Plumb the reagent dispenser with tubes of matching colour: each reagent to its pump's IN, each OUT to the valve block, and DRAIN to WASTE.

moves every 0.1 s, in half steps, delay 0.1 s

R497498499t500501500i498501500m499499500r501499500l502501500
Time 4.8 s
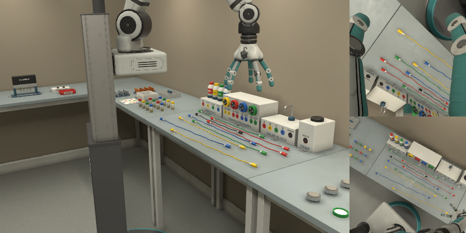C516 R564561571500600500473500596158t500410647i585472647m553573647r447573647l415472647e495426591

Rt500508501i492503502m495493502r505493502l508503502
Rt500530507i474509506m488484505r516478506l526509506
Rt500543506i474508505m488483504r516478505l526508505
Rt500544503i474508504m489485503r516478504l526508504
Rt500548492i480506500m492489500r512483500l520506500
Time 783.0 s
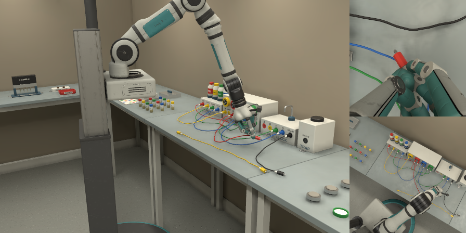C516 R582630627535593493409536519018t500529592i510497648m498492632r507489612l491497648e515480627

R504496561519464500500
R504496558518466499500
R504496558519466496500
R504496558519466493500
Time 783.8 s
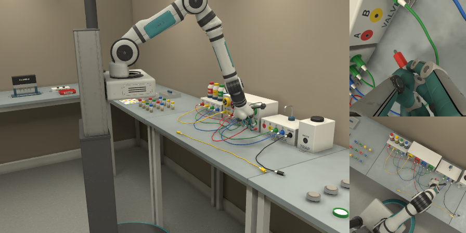C516 R587630655540584535415548481018t500529593i510497648m498492632r507489612l491497648e517484628

R527508530509482476500
R528508520505486476500
R524508513502490480500
R516504507502494487500
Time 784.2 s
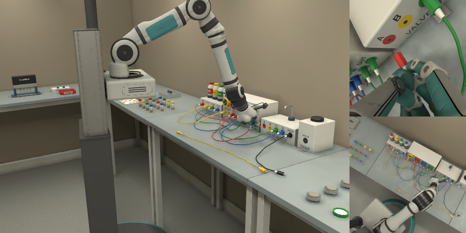C516 R592632659548577542424560476018t500529593i510497648m498492632r507489612l491497648e521490628

R507500503
R500498500501500497500
hold
hold
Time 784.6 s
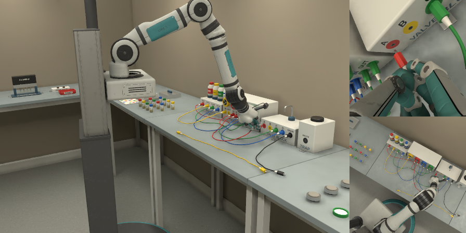C516 R593632660550576543426563475018t500529593i510497648m498492632r507489612l491497648e521491628

R501498502502506503500
R505498504504512507500
R509498507
R508500505
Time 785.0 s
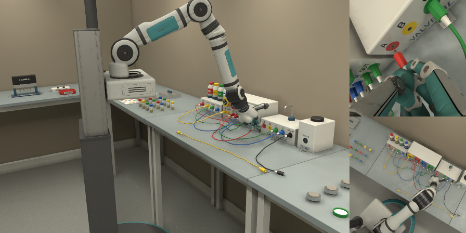C516 R594632661550576541423561480018t500529592i510497648m498492632r507489612l491497648e521492629

R507500503501500502500
R507498503502500499500
R508498505507500489500
R509498504514500477500
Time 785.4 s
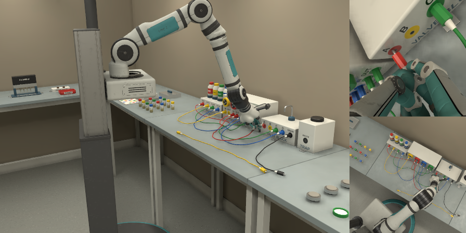C516 R596633662553573544426565482018t500529593i510498648m498492632r507489612l491499647e522493630

R512498505517500469500
R515496505517500469500t500499506l502497499
R514494503513500478500t500499507i495495498l502494500
R511494503i496495499
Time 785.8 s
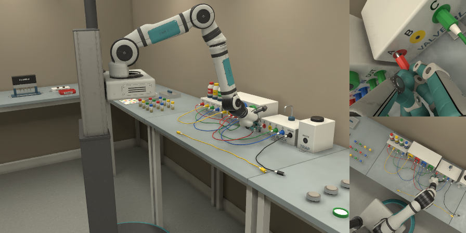C516 R599632663564559550438577489018t500530595i510498648m498492632r507489612l491499647e525499628

R500500500501500497500i496501498l504498498
R497498499t500497504i497503498
hold
hold
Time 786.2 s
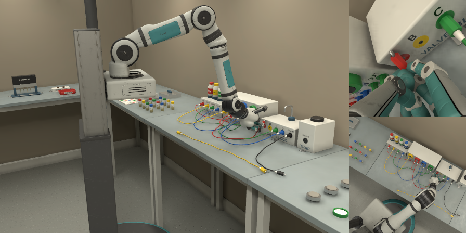C516 R599632663564558550439578489018t500530593i509499647m498492632r507489613l491497647e525500628

hold
R493498497498500504500
R489496493494500510500
R485496490491500517500t500499507i498500499
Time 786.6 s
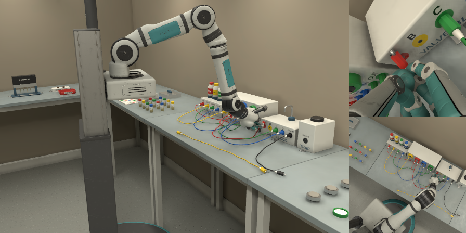C516 R598632663562561549436576488018t500529593i507499646m498492632r507489612l492497647e524498628

R482496490489500521500
R480498491489500521500
R482498490490500518500
R486498492492500514500t500498504
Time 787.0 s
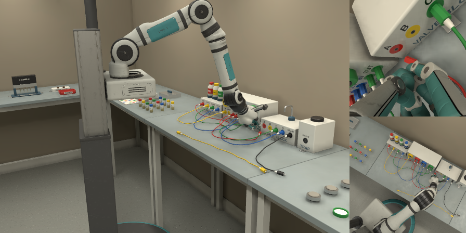C516 R594632660553573544426565482018t500530594i507499646m498492632r507489613l492497647e522493628

R490498494494500510500t500497504
R493498497497500507500
hold
Rt500498506
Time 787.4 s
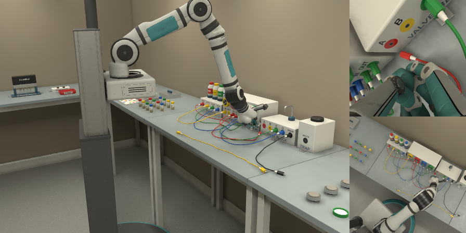C516 R593632660549576542423560481018t500529593i507499646m498492632r507489612l492497647e521491629

hold
Rt500499507i503498501l496499501
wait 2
Ri503498500l496499500
Rt500498504i503498500l496499500
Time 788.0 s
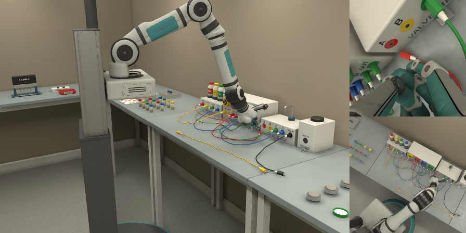C516 R593632660549576542423560481018t500530594i510497647m498492632r507489613l488496648e521491629

Rt500497504i503498500r503497493
Ri504499500
Rt500498505i504499500l499500499
hold
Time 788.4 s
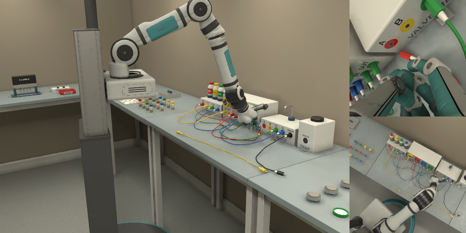C516 R593632660549576542423560481017t500529593i513496647m498492632r507489613l485495647e521491629

Rt500499506
Rt500499506
Rt500499506
hold
Rt500498505r506494482
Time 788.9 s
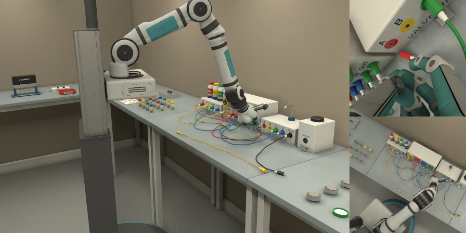C516 R593632660549576542423560481018t500530594i516495647m498492632r507489613l485495646e521491629

R501500497499494498500
R501502495498486497500
R502502492496478493500r505494482
R501504490495472491500
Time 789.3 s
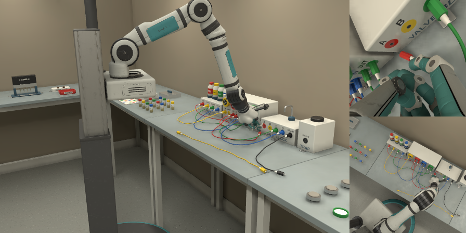C516 R593633659547576545426562472018t500530594i516495647m498492632r507489612l485495646e522492627

R503504489495466491500r505494482
R506504490494462490500
R506504490494462490500
R504504491494464490500
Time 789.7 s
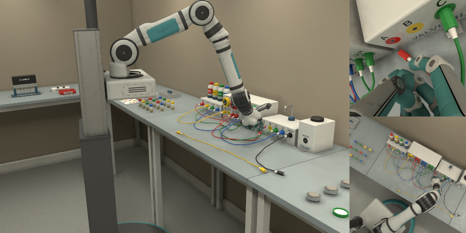C516 R594634658539575553441565452019t500530594i516495647m497492632r507488611l485495646e524496623

R506502490492464491500
R506504490492464491500
R505504492493470492500
R503502493494476494500
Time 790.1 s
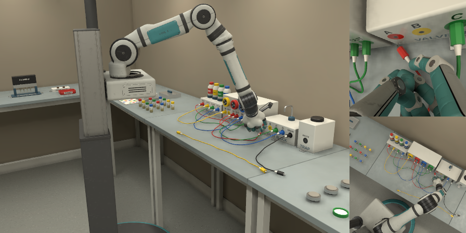C516 R595635656530576558461565434019t500530593i516495647m497492632r507489611l485495646e525499620

R500500496495480496500
R500498496498486497500
hold
R500498500
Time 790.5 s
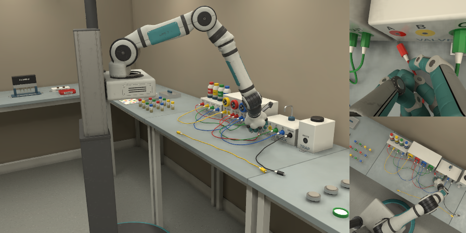C516 R595636655526576559468564430019t500530594i516495647m497492632r507488611l485495646e526501619

hold
hold
R502504508t500497505r503498494
R506510518t500497505
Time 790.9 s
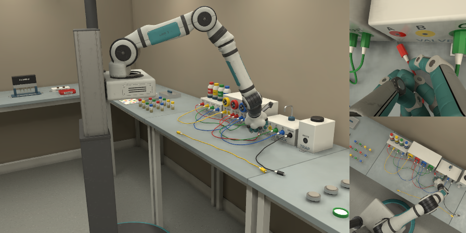C516 R596636656526576559468564431018t500530592i516495647m497492632r507489611l485495646e526501619

R510518524r503498494
R510522524r503498495
R507520516t500498506r503498494
R502516508
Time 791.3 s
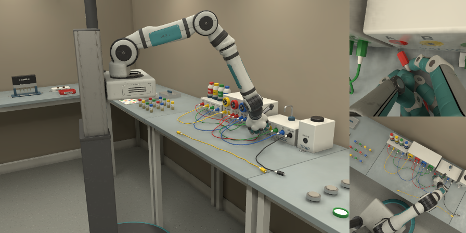C516 R598641661526577559468564431018t500529592i516495647m497492632r507489612l485495646e528506622

R498508501t500499507
R497502499t500499507
hold
hold
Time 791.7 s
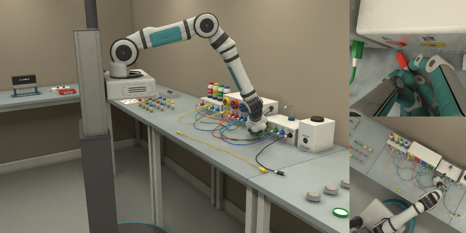C516 R598642661526576559468564431018t500530594i516495647m497492632r507489612l485495646e528507622

Rt500497505i497501500r503498495l503501500
Rt500497504
hold
Ri497501500l503501500
Rt500498506i497501500l503501500
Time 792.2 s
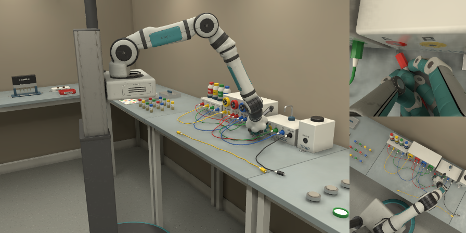C516 R598642661526576559468564431017t500529592i513496647m497492632r507489612l487496646e528507622

Rl503501500
Rt500499507i497501500l503501500
Ri497501500l503501500
Rr503498494
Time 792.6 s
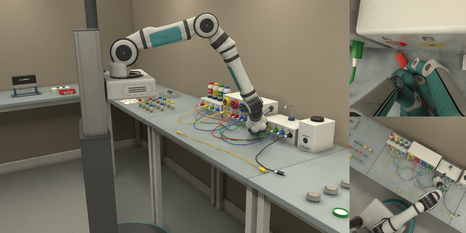C516 R598642661526576559468564431018t500530595i510497647m498492632r507489612l490497647e528507622

Ri497501499l503500499
Rt500498504i496501498r503498494l504500499
Rt500497504i495501498
hold
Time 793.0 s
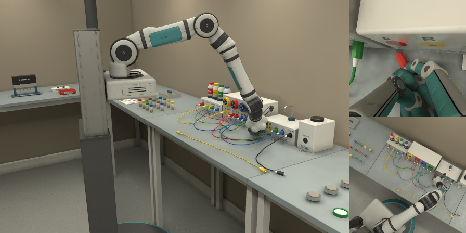C516 R598642661526576559468564431017t500529593i509497648m498492632r507489613l490497648e528507622

R497498499t500498505l506500498
R496496498i494502496l507500496
R496494498
R496492498
R493490497
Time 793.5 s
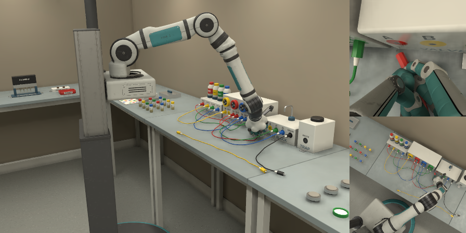C516 R598641661526576559468564431018t500529594i509498647m498492632r507488612l491497647e528506622

R492488495
R493486497
R493486497
hold
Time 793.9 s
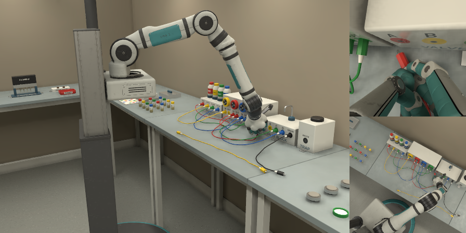C516 R597639660526576559468564431018t500529592i509498647m498492632r507489613l491497647e527504622

R498494497
R499496498
hold
hold
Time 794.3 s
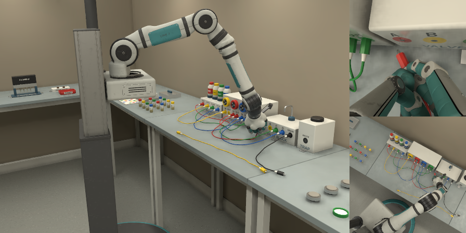C516 R596638660526576559468564431018t500529593i509498647m498492632r507489613l491497647e527503622

R497496499500504500500
R497494499501510502500
R496490500503518505500
R493488500506524506500
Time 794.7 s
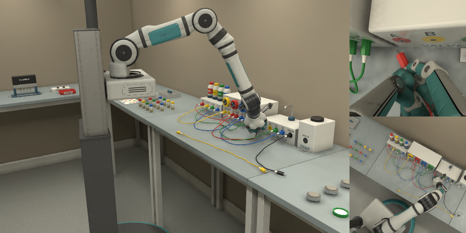C516 R596637660530576557460565435018t500529593i509498647m498492632r507489613l491497647e526502622

R492488498507530508500
R492486498507532508500
R493484500507532508500
R493486500505532509500
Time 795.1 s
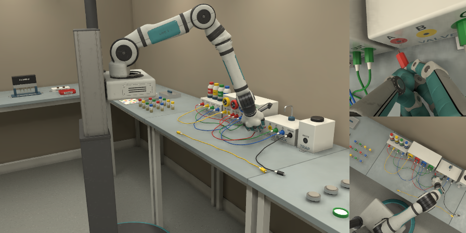C516 R595635660538575554445565448018t500529593i509498647m498492632r507489613l491497647e524497624

R494486501505532509500
R494486501505530509500
R493486500506526506500
R495490499505522504500
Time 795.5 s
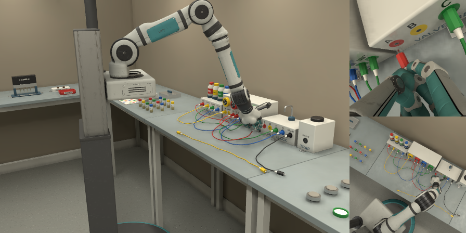C516 R594632660544576548431563464018t500529594i509498647m498492632r507489612l491497647e522493626

R496492500502516503500
R497494499502510503500
R497496499
R499498498500502500500
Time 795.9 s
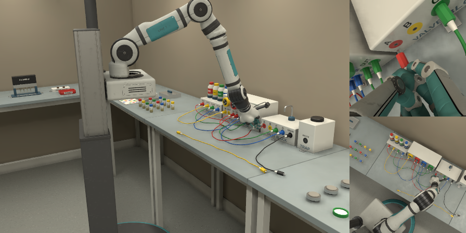C516 R594631660546576545427562471018t500529593i509498647m498492632r507489613l491497647e521491627

hold
hold
R502498499
R504498500501500502500
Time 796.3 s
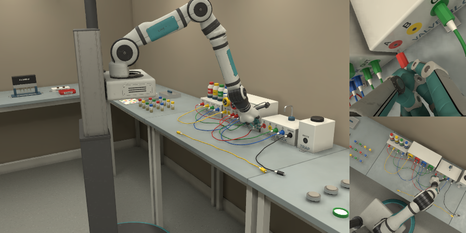C516 R594631660547576545427562471018t500529593i509498647m498492632r507489613l491497647e521491627

R505498501
R505496501502500503500
hold
R502498499
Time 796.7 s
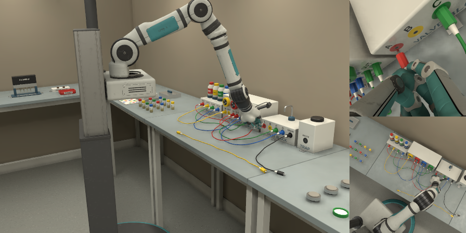C516 R595631661545577546426561472018t500529593i509498647m498492632r507489613l491497647e522492627

hold
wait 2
R500498500
R501498502
R503498501
